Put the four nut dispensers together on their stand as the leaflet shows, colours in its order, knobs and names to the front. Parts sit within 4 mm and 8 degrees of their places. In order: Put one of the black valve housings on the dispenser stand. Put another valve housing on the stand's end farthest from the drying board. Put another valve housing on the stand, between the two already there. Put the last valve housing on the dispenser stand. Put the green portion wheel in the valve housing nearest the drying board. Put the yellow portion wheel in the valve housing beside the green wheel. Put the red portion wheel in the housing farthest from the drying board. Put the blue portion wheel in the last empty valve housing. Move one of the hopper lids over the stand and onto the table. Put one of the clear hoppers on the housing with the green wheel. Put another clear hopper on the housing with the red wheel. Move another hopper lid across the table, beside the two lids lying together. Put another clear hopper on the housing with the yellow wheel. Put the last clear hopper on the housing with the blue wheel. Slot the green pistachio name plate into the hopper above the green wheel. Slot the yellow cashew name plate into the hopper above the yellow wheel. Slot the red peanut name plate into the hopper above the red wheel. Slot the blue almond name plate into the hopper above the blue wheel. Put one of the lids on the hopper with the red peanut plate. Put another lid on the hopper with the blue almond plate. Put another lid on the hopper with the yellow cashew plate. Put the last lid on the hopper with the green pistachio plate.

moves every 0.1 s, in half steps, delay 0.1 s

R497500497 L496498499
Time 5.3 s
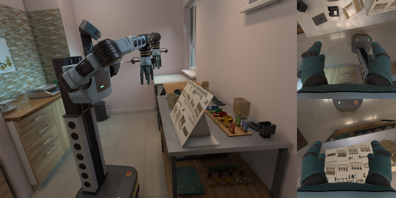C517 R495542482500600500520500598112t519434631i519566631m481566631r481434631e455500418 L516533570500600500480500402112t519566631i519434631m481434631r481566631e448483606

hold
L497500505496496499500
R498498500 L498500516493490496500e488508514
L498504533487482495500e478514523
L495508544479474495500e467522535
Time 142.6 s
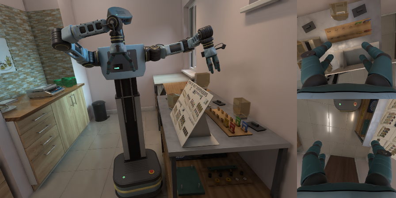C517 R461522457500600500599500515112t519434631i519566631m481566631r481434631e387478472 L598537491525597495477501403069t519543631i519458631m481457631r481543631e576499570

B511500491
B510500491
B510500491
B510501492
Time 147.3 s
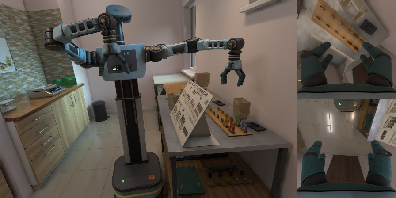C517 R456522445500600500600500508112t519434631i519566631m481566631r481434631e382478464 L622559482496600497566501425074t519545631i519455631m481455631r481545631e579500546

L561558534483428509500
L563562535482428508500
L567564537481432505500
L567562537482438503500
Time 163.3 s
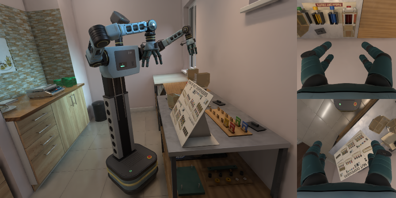C517 R504521507500600500572500569112t519434631i519566631m481566631r481434631e435478475 L606517630526596498505501600070t519543631i519457631m481457631r481543631e531495666

B508504436
B509504430
B509504429
B508504433
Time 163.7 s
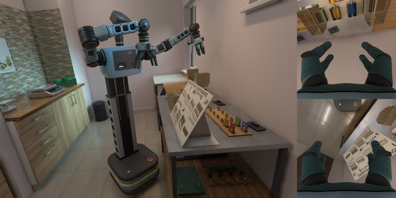C517 R492522494500600500583500555112t519434631i519566631m481566631r481434631e419478475 L615517598525597494522500598070t519543631i519457631m481457631r481543631e548495646

B507503441
B506502452
B504502467
B502501484
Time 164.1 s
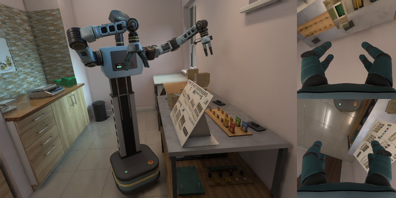C517 R479522484500600500592500540112t519434631i519566631m481566631r481434631e403478479 L618517565524597490539500592070t519543631i519457631m481457631r481543631e560495624

hold
hold
hold
hold
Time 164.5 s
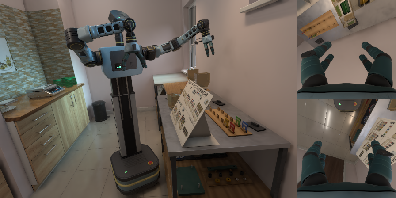C517 R477521483500600500593500537112t519434631i519566631m481566631r481434631e401478479 L618517560524597489541500591070t519543631i519457631m481457631r481543631e561495621

hold
R497502500 L497500500
R497512503e503514500 L497512503e501514499
R497528503e503530500 L497528503e501532499
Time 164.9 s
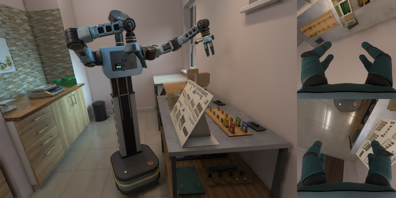C517 R477522483500600500593500538112t519434631i519566631m481566631r481434631e401478479 L618517559524597489541500591070t519543631i519457631m481457631r481543631e561495621

R497548503e501548499 L497548503e500546500
R497562500e501558499 L496562501e497550503
R497564500e501560499 L497562500e499554501
R496562501e501560499 L496560501e500556500
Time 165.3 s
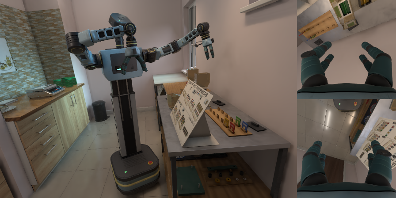C517 R477528483500600500593500538112t519434631i519566631m481566631r481434631e401484479 L618524560524597489541500591070t519543631i519457631m481457631r481543631e561501621

R497556503e503556500 L497554503e501558499
R497554503e503556500 L497552503e501556499
R497546503e504552502 L497544503e503558494
R497530500e503540503 L497528503e506548492
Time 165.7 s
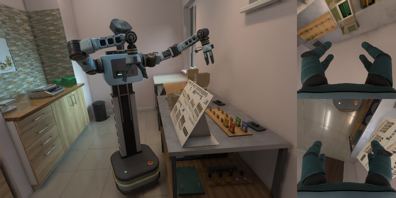C517 R477538483500600500593500538112t519434631i519566631m481566631r481434631e401493479 L618534560524597489541500591070t519543631i519457631m481457631r481543631e561510621

hold
hold
R497500503 L496500501
hold
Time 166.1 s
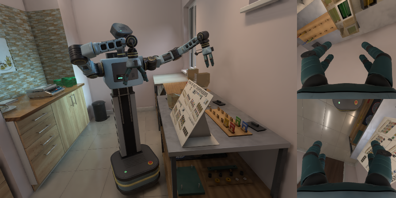C517 R477542483500600500593500538112t519434631i519566631m481566631r481434631e401498479 L618537560524597489541500591070t519543631i519457631m481457631r481543631e561516621

hold
hold
L507502496499504499500t500491500i500508500m500508500r500492500
L519506494499508499500t500487500i500512500m500512500r500488500
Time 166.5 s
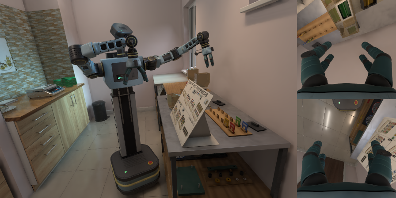C517 R477542483500600500593500538112t519434631i519566631m481566631r481434631e401498479 L618538560524597489541500591070t519543631i519457631m481457631r481543631e561516621

L540520488497516494500t500487500i500512500m500512500r500488500
L559538484495526491500t500488500i500512500m500512500r500488500
L572560481494534487500t500499501i500502500m500502500r500498500
L577578481492542485500t500493499i500512498m500512498r500488498
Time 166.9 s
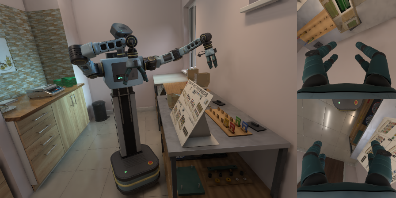C517 R477542483500600500593500538112t519434631i519566631m481566631r481434631e401498479 L625542557525596485550501586041t519527631i519470631m481471631r481529631e563517619

L576588485489548485500t500496500i500505500m500505500r500495500
L567596490488552484500i500505500m500505500r500495500
L555602498485554484500t500493499i500510498m500510498r500490498
L542608505485556484500t500485495i500523492m500523492r500478492
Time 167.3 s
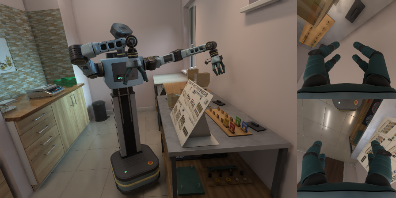C517 R477542483500600500593500538112t519434631i519566631m481566631r481434631e401498479 L637557554525593472572501569031t519523631i519476631m481476631r481524631e564519616

L531614513484556485500t500501500i500499500m500499500r500501500
L517618519482554486500i500493502m500493502r500507502
L507622523482550489500t500509503
L500622527483546491500
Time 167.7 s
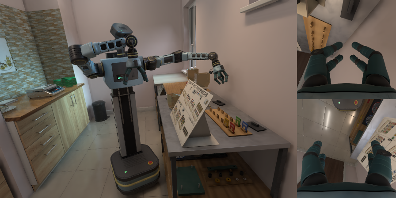C517 R477542483500600500593500538112t519434631i519566631m481566631r481434631e401498479 L642576555520588457590501543024t519521630i519481630m481481630r481519630e564521617

L496616528486540494500
L494604527489532494500
L495578521493520495500
L494554514
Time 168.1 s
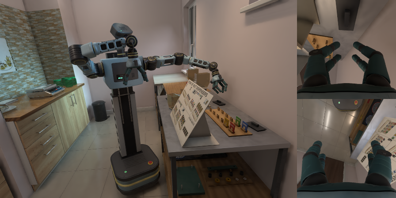C517 R477542483500600500593500538112t519434631i519566631m481566631r481434631e401498479 L642595559512583446598501522030t519523631i519477631m481477631r481523631e566525614

L495528510
hold
hold
hold
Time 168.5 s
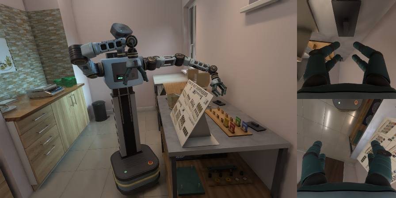C517 R477542483500600500593500538112t519434631i519566631m481566631r481434631e401498479 L642600560511583445598500520030t519523631i519477631m481477631r481523631e567527612

hold
L497506500
L496516501
L494534503
L494546503
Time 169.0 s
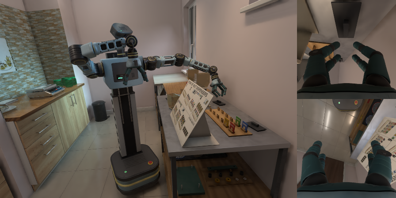C517 R477542483500600500593500538112t519434631i519566631m481566631r481434631e401498479 L642602560511583445598500520030t519523631i519477631m481477631r481523631e567527612

L496550501
L497548503500500500500t500494500i500506500m500506500r500494500
L497538503t500488500i500512500m500512500r500488500
L497528503t500491500i500509500m500509500r500491500
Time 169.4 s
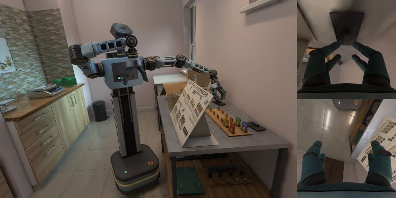C517 R477542483500600500593500538112t519434631i519566631m481566631r481434631e401498479 L641610560511583445598500520025t519520631i519479631m481479631r481521631e568530609

L496516501t500495498i500508497m500508497r500492497
Lt500499500i500504500m500504500r500496500
Lt500493498i500509497m500509497r500492497
Lt500487495i500518492m500517493r500484493
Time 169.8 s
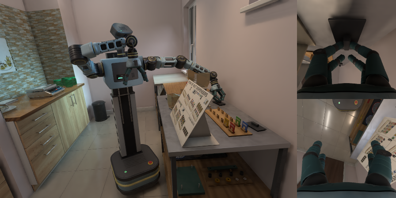C517 R477542483500600500593500538112t519434631i519566631m481566631r481434631e401498479 L641613560511583445598500520012t519514631i519487631m481489630r481511630e569532607

Lt500481491i500526486m500523487r500477487
Lt500483492i500524487m500518490r500482490
Lt500484493i500523488m500516491r500484491
Lt500485493r500485492
Li500523489m500515492
Lt500485494i500522489
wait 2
L497486500t500486494m500514493r500486493
L497470500i500521490m500513493r500487493
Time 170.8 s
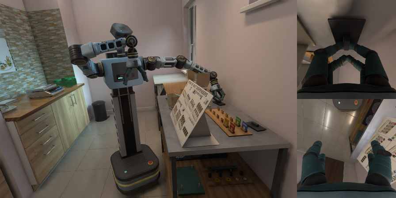C517 R477542483500600500593500538112t519434631i519566631m481566631r481434631e401498479 L641613560511583445598500520008t519512631i519488631m481495628r481506628e569532607

L499440501t500487494i500520490
L497410503500500500500i500520491m500512494r500488494
L497384503t500488495
L496368501
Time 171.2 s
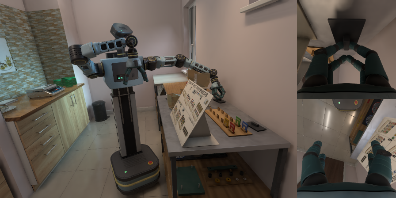C517 R477542483500600500593500538112t519434631i519566631m481566631r481434631e401498479 L641605560511583445598500520008t519512630i519488631m481495628r481506628e567529610

L496360501i500519491r500489494e484476536
L497358500m500511494
L499356501r500489495
L499358501
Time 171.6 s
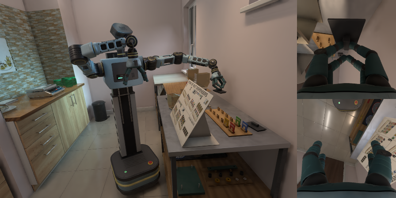C517 R477542483500600500593500538112t519434631i519566631m481566631r481434631e401498479 L641584560511583445598500520008t519512630i519487631m481495628r481506628e564523617

L496366501
L496378501
L496408501
L499440501
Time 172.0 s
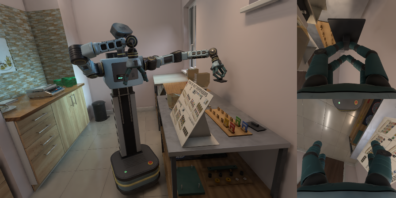C517 R477542483500600500593500538112t519434631i519566631m481566631r481434631e401498479 L641562560511583445598500520008t519512630i519487631m481495628r481506628e563521618

L497470500
hold
hold
hold
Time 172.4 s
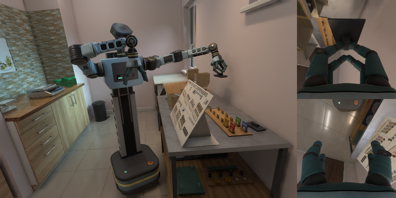C517 R477542483500600500593500538112t519434631i519566631m481566631r481434631e401498479 L642554560511583445598500520008t519512630i519487631m481495628r481506628e564521617

R496498501 L496496501
R496490501e503490500 L496488501e503496494
R496474501e503476500 L496472501e503480494
R496456501e503460500 L497454503e503464494
R496438501e504448502 L497438503e505452493
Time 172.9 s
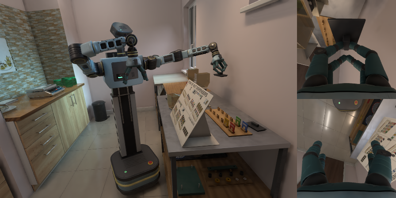C517 R477540483500600500593500538112t519434631i519566631m481566631r481434631e401497479 L641552560511583445598500520008t519512630i519487631m481495628r481506628e564520617

R496436501e504444502 L496436501e505448493
R497440503e504444502 L497438500e503448494
R499444501e504446502 L497442500e503448494
R499448501e504448499 L497446500e502448496
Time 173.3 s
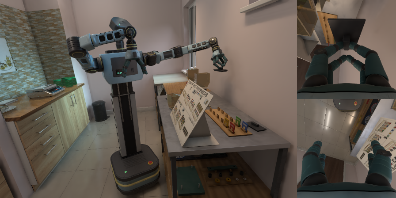C517 R477530483500600500593500538112t519434631i519566631m481566631r481434631e401488480 L641542560511583445598500520008t519512630i519487631m481495628r481506628e564511617

R499452501e504448499 L496450501e501446499
R496462501e503454497 L496460501e500450500
R496476501e501470499 Le501466499
hold
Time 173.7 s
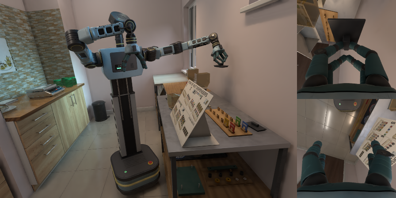C517 R477522483500600500593500538112t519434631i519566631m481566631r481434631e401480479 L641534560511583445598500520008t519512630i519487631m481495628r481506628e564503617

hold
hold
hold
hold
hold
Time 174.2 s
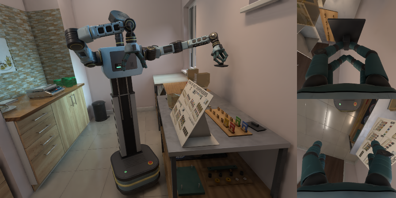C517 R477522483500600500593500538112t519434631i519566631m481566631r481434631e401478479 L642534560511583445598500520008t519512630i519487631m481495628r481506628e564501617

B501499506
B502497517
B504495529
B506493539
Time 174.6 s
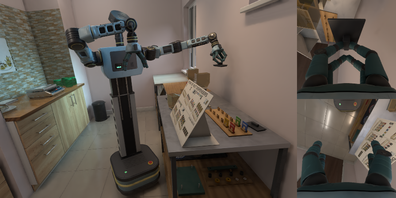C517 R479522483500600500591500540112t519434631i519566631m481566631r481434631e402478478 L642534566512583446597500523008t519512630i519487631m481495628r481506628e563501619

B507491548
B508490557
B510489566
B511487572
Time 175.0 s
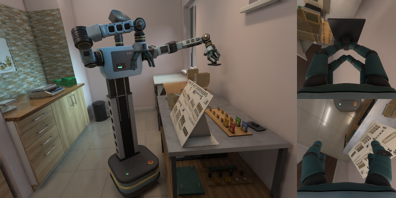C517 R491522485500600500584500554112t519434631i519566631m481566631r481434631e414478470 L639534591520583448593500537008t519512630i519487631m481495628r481506628e555501631

B511486577
B512486580
B512487581
Lt500489496m500510495r500490495 B512486581
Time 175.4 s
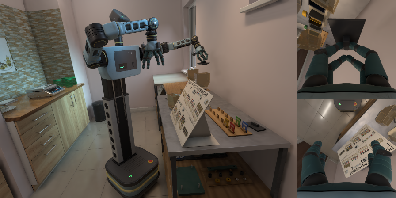C517 R508522492500600500570500571112t519434631i519566631m481566631r481434631e436478460 L628534629532583454582500557008t519512630i519487631m481495628r481506628e537501648

B512486579
B512487576
B511488571
Li500518492 B509489564
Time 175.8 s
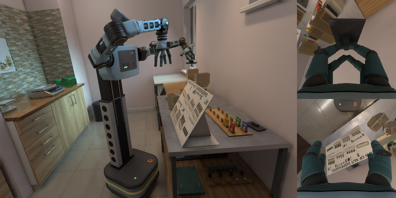C517 R523522502500600500552500585112t519434631i519566631m481566631r481434631e461478455 L609534663541583462567500574009t519512631i519487631m481495628r481506628e516501661

Li500517492m500509495r500491495 B508490556
Lt500490496r500491496 B507492547
Lm500509496 B505493537
B503495526
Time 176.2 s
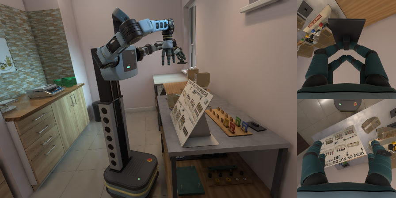C517 R532522512500600500538500592112t519434631i519566631m481566631r481434631e480478455 L592534683547583469555500584009t519512631i519487631m481494628r481506628e499501667

B502497515
hold
hold
Li500516493m500508496r500492496
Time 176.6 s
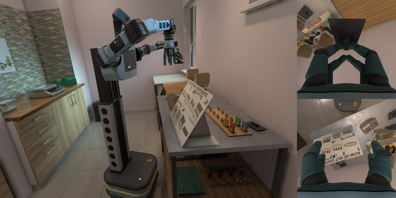C517 R534522514500600500535500594112t519434631i519566631m481566631r481434631e485478455 L587534688548583471551500586009t519512631i519487631m481494629r481506628e493500669

Lt500491496
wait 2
L493500489
L488508477t500490496i500517492m500509495r500491495
L480530460t500489496i500518492m500510495r500490495
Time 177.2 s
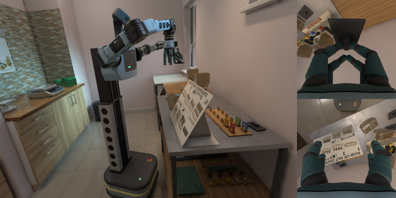C517 R534522514500600500535500594112t519434631i519566631m481566631r481434631e485478455 L587534687548583471552500586009t519512631i519487631m481494629r481506628e493500669

L473554445
L466580433
L465596428
L463608426
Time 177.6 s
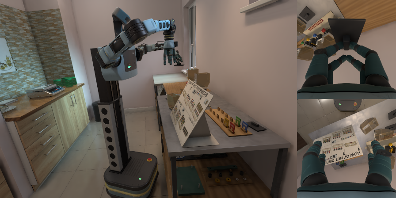C517 R534522514500600500535500594112t519434631i519566631m481566631r481434631e485478455 L584541680548583472551499586009t519512631i519487631m481494629r481506628e485498670

L465610426
L465612426t500490496i500517492m500509495r500491496
L465612426e488504501
L465612428500500500500e496510502
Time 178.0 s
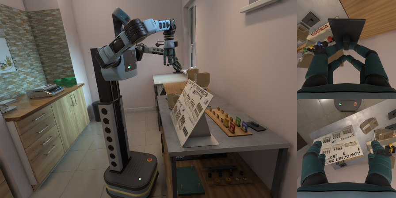C517 R534522514500600500535500594112t519434631i519566631m481566631r481434631e485478455 L579559668548583471551500586009t519512631i519487631m481494629r481506628e479496670

L465612428
L466612431
L466612431
L466614431
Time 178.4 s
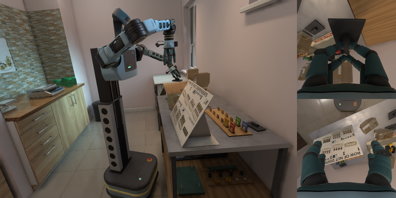C517 R534522514500600500535500594112t519434631i519566631m481566631r481434631e485478455 L574578657548583472551500586009t519512631i519487631m481494628r481506628e479498671

L466612431
L468604435
L469592441
L476572456
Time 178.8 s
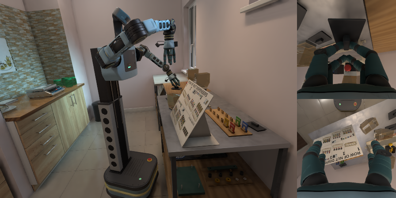C517 R534522514500600500535500594112t519434631i519566631m481566631r481434631e485478455 L569597645548583471551500586009t519512631i519487631m481494628r481506628e486500670

L483548468
L490526483
L493510491
hold
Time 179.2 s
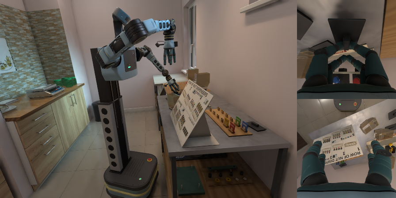C517 R534522514500600500535500594112t519434631i519566631m481566631r481434631e485478455 L566607639548583471551500586009t519512631i519487631m481494628r481506628e492503669

hold
hold
hold
L498502500500498500500
L498508500
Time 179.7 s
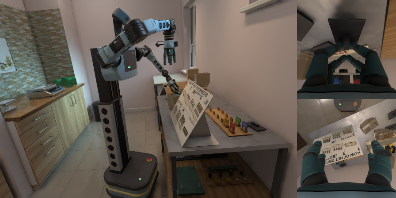C517 R534522514500600500535500594112t519434631i519566631m481566631r481434631e485478455 L566608639548583471551500586009t519512631i519487631m481494628r481506628e493503669

L498512500502498500500
L498512500
L496512500
L496512500
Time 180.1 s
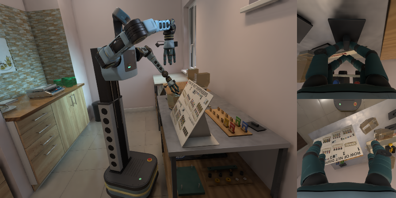C517 R534522514500600500535500594112t519434631i519566631m481566631r481434631e485478455 L566610639548583472551500586009t519512631i519487631m481494628r481506628e494503669

L496514500
L498510500500498500500
hold
hold
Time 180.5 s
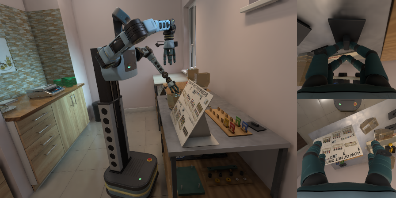C517 R534522514500600500535500594112t519434631i519566631m481566631r481434631e485478455 L566612639548583472550500587009t519512631i519487631m481494628r481506628e496505668

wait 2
Lt500495498i500509497m500504498r500496498
L498494498t500501500i500501500m500501500r500501500
Lt500502500i500498500m500498500r500502500
Lt500504500i500496500m500496500r500504500
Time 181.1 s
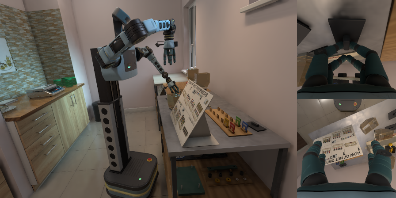C517 R534522514500600500535500594112t519434631i519566631m481566631r481434631e485478455 L566612639548583473550500587010t519513631i519487631m481494629r481507629e496505668

Lt500506500i500493500m500491501r500508501
Lt500506500i500493500m500490502r500509502
Lt500503500i500496500m500491502r500509502
Lt500501500i500499500m500494501
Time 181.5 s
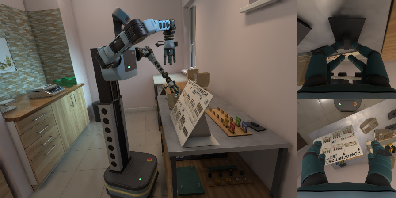C517 R534522514500600500535500594112t519434631i519566631m481566631r481434631e485478455 L566612639548583473550500587022t519519631i519481631m481487630r481513629e496504668

L496492500m500496501r500504501
L496478500
L499458494502504502500t500512500i500489500m500487500r500513500e483482506
L502438480504510504500t500523500i500477500m500476500r500524500e473474506
